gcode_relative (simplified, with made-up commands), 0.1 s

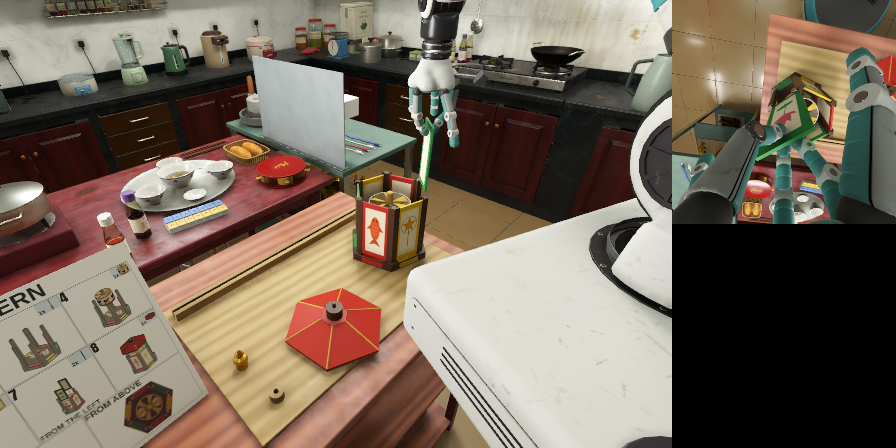R 631 -133 347, 0 -1 -100, 38 92 -1, 4, tips 0 -10 147, 100 -32 140, 7 8 147, -6 8 148, -99 -32 139. Base. Camera -47 360 642, 77 -29 -56, -38 -93 -3

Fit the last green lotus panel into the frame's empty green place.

G91 G1 X0.0 Y0.3 Z-2.9 A-0.2 B-0.1 C0.2 S0.0
